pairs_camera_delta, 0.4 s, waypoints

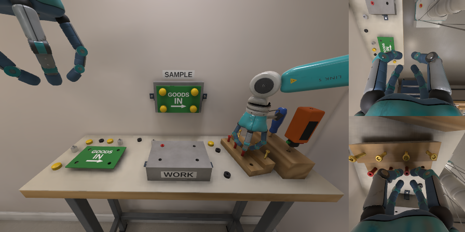R 257 104 418, 0 91 42, -58 34 -74, 24, tips 0 -19 123, 18 0 123, 0 19 123, -19 0 123. L -189 -63 181, 1 90 43, 70 30 -65, 30, tips 0 22 123, 22 0 123, 0 -22 123, -22 0 123. Base. Head 0 25. Camera 348, 0 -91 -42

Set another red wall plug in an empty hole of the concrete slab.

R: position x=+0 y=+4 z=+2 rotation rx=+0.1 ry=+0.1 rz=+0.0 grip=+1 thumb thumb_x=+0 thumb_y=+1 thumb_z=+0 index index_x=+0 index_y=+0 index_z=+0 middle middle_x=+0 middle_y=+0 middle_z=+0 ring ring_x=+0 ring_y=+0 ring_z=+0 | L: position x=+0 y=+0 z=+0 grip=-1 thumb thumb_x=+0 thumb_y=+0 thumb_z=+0 index index_x=+0 index_y=+0 index_z=+0 middle middle_x=+0 middle_y=+0 middle_z=+0 ring ring_x=+0 ring_y=+0 ring_z=+0 | head pan=-0.1 tilt=+0.0
